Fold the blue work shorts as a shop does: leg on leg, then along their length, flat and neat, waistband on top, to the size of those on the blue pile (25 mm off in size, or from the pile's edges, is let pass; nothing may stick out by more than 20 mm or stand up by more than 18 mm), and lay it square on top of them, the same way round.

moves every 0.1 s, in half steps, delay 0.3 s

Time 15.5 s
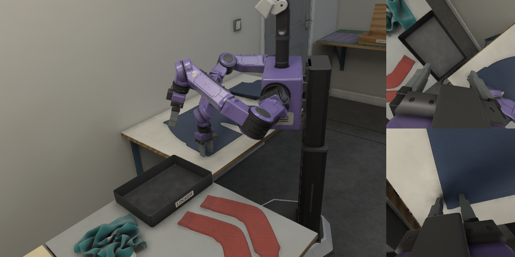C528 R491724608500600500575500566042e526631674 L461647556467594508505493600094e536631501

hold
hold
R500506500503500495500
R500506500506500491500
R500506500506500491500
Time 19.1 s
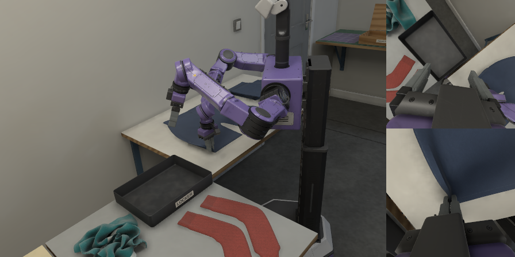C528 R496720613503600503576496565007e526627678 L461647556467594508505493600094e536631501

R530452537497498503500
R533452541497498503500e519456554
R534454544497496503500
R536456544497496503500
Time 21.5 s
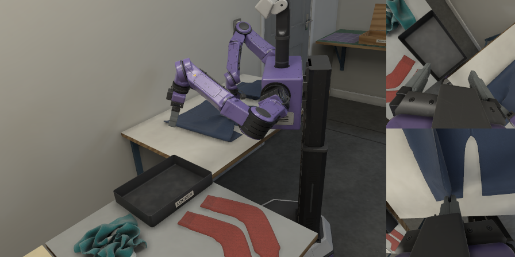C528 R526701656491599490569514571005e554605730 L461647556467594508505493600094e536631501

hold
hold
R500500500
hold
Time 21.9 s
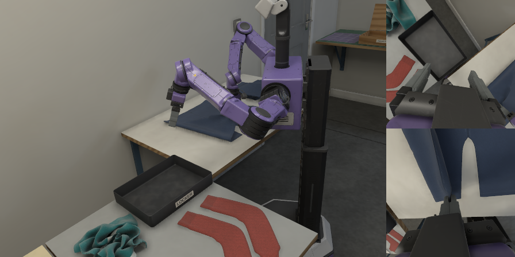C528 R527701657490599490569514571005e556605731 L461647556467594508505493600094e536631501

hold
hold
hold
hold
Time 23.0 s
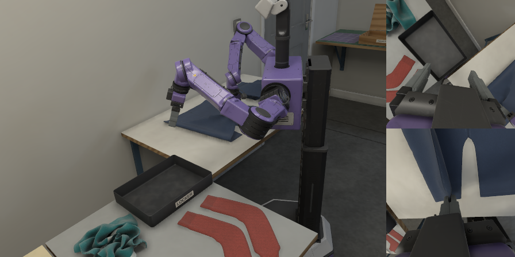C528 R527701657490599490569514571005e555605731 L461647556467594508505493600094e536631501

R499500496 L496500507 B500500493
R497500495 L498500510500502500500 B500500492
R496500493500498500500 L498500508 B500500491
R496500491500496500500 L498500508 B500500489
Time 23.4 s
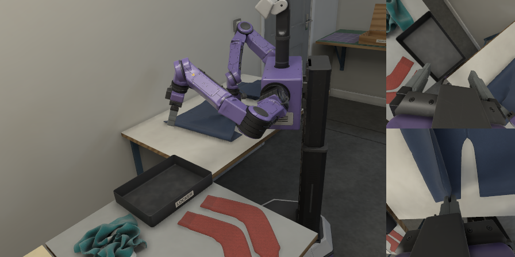C528 R527701657490599491569514571005e556605731 L460647558467594509508493599094e534630502

R494500490 L496500507 B500500488
R495500488500494502500 L496500507500502500500 B500500487
R493498488500494502500 L498500508 B500500486
R493498486500494502500 L498498508 B500500485
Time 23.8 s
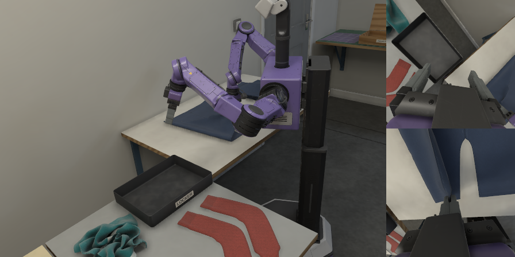C528 R528701658490599491570513570005e558605731 L458647563468594510510493599094e531629504

R492498483500494500500 L498498508 B500500484
R492500482498492500500 B500500483
R490500481498492500500 L499500506500502500500 B500500482
R490500481500492500500 L499500506 B500500481
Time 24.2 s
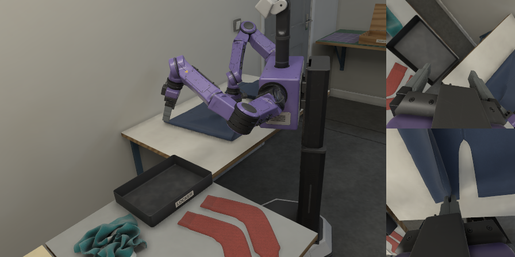C528 R528701659489599491571514569005e561605731 L455647570468594512516493599094e526628507

R489500479500492500500e478508488 L499500506 B500500481
R487500478500490500500 L499500506 B500500480
R488500476500490500500 L499500506 B500500479
R488500476500490500500 L499500506502502500500 B500500478
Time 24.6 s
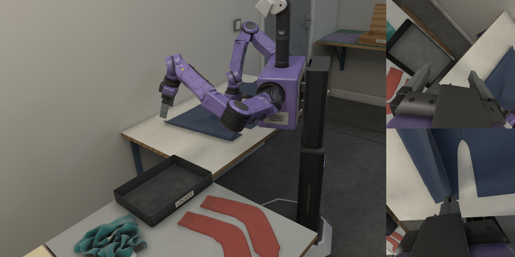C528 R529701659490599491572514568005e564605731 L452647579469594513522493597094e520628512

R488500474500490502500 L500500506 B500500477
R488498474500490502500 L500498506 B500500477
R487498472500488502500 B500500476
R485500471500488500500 L499498506 B500500476
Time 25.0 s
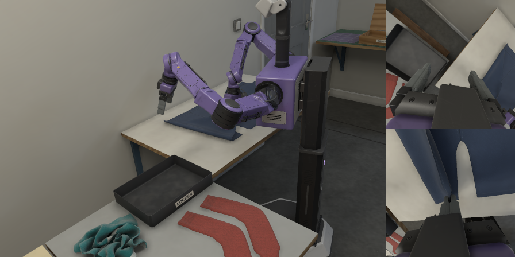C528 R529701660490599491572513568005e567606731 L449647589470594516528493596094e513627517

R485500471498488500500 B500500475
R483500471498488500500e475512485 L499500504 B500500475
R485500469500488500500e475512485 L499500504500502500500 B500500474
R485500469500488500500 L501500504 B500500474
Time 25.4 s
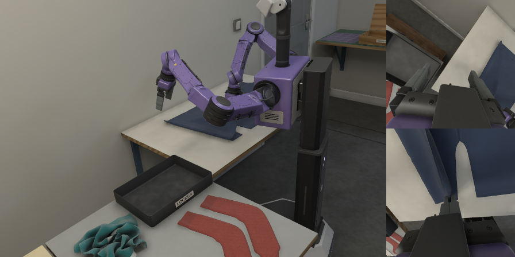C528 R529701660490599491572514568005e571606730 L447647600471594518535492593094e506627523

R485500469500488500500 B500500474
R483498469500486502500 B500500474
R484500467500486502500 B500500473
R482498466500486502500 B500500473
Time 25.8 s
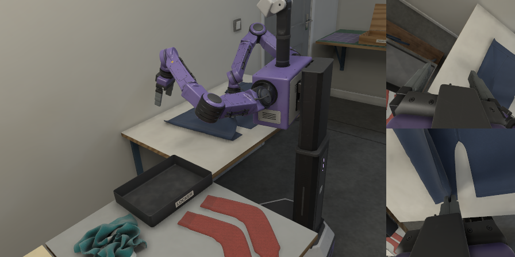C528 R529701661490599491573514567005e574608729 L446647610473594520541492591094e499626530

R482500466500486500500 B500500473
R481500468500486500500e471512482 B500500474
R484500467500486500500e473514485 B500500474
R482498466498488500500 B500500474
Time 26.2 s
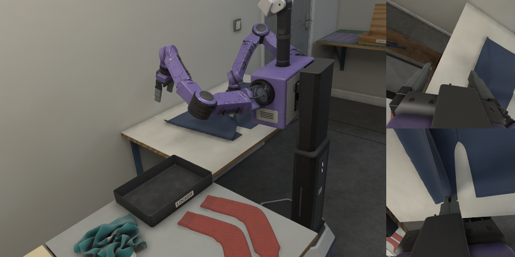C528 R530701661489599491573514567005e578609727 L446647623474594523549492587094e492626538

R484500467500488500500 B500500474
R483500469500488500500 B500500474
R484500467500486502500 L500500498 B500500475
R483498469500486502500 B500500475
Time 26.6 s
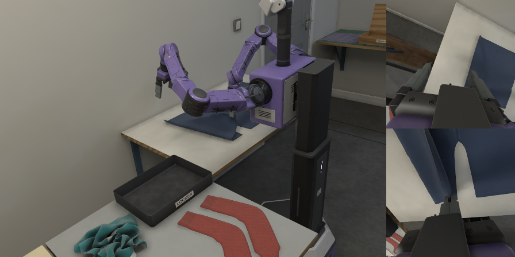C528 R529701661490599491573514567005e582611726 L446647635476594525556492583094e486626546

R483498469500486502500 B500500476
R483500469500488500500 L500500498 B500500476
R483500469500488500500e475514485 L501500496 B500500477
R483500469500488500500 L499500496500498500500 B500500477
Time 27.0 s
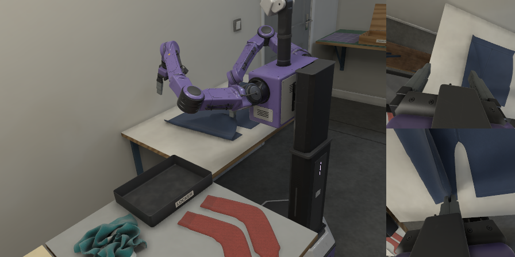C528 R529701661489599491573514567005e585612724 L448647645478594526562492578094e481626555

R485500471500488500500 L499500496 B500500478
R485500471500488500500 L499498496 B500500479
R486500474500488500500 B500500480
R486498474500488502500 L499498496 B500500481
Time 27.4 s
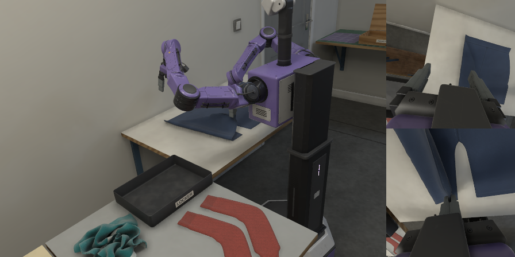C528 R529701661490599491573514567005e588613722 L449647655480594528566492574094e477627562

R486498474498490501500 L499500496 B500500481
R488500474498490501500 L500500494 B500500482
R488500476500490500500 L500500494500498502500 B500500483
R489500477500490500500 L500500494 B500500485
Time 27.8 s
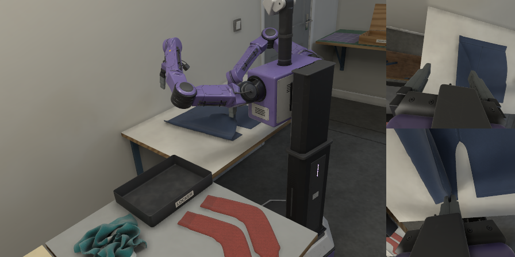C528 R529701660490599491572514568005e590614720 L451647663481594529570492571094e473627569

R489500477500490500500e483512487 L500500494 B500500486
R489500479500492500500e484512490 L498500493500498500500 B500500486
R490500481500492500500 L498498493 B500500487
R490498483 B500500488
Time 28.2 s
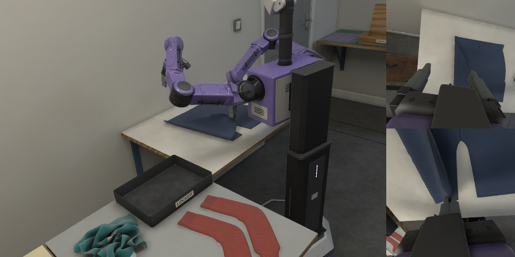C528 R529701660490599491572514568005e592615718 L453647668482594529573493568094e471628575

R492498483500494500500 L500500494 B500500490
R492498483500494500500 L498500491500498500500 B500500491
R493500486500494500500 L498500491 B500500493
R493500488500494502500 L498500491 B500500494
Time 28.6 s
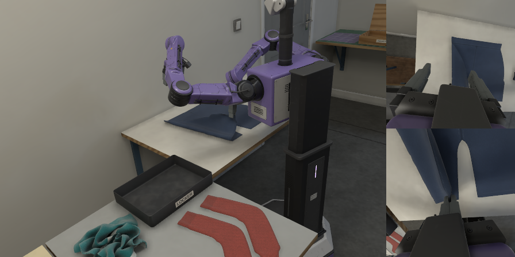C528 R528701659490599491572514569005e593617716 L455647673483594530575493566094e470628579

R494500490 L498500493 B500500495
R496500491500496502500 L498500493500498500500 B500500495
R498500493
R498500493500498500500 L498500493 B500500498
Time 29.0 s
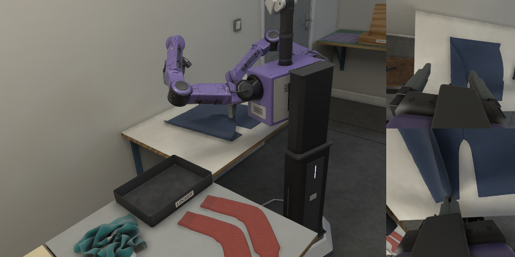C528 R528701658490599491571514570005e593617715 L455647674483594530576493565094e469629581

R498500493500498500500 L498500491
L498500491500498500500
R499500496500498500500 L498498493
L499498496
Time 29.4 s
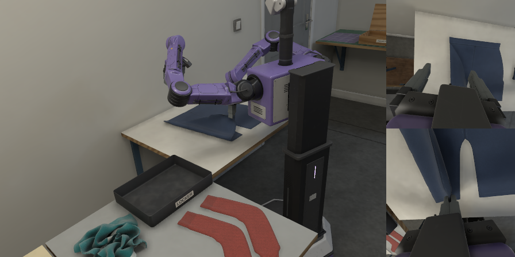C528 R528701658490599491570514570005e594618714 L455647675483594530576493565094e468630582

hold
hold
hold
hold
